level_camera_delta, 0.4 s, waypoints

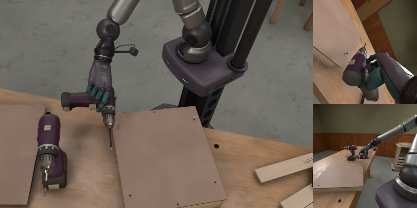R -94 934 728, -30 93 -23, 22 -16 -96, 39, tips 17 11 125, 17 86 125, 6 45 62, -10 43 56, -22 41 51. Camera 1071, 9 78 61, 99 -11 0

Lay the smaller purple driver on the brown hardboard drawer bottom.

R647471425498469506485t502542488i502461491m500500500r500500500l500500500
